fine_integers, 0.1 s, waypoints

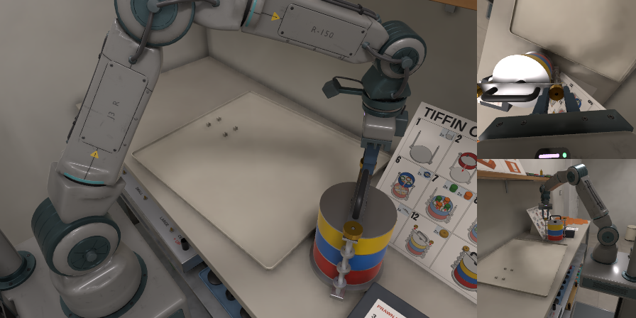R 555 -208 208, 1 0 -100, 83 56 1, 27. Base. Camera 55 -482 668, 45 62 -64, 79 -62 -5
55502,-20839,20843,14725,27688,48,2726,0,0,0

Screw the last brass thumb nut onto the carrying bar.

55510,-20836,20643,21141,23270,48,2120,-1,4,0
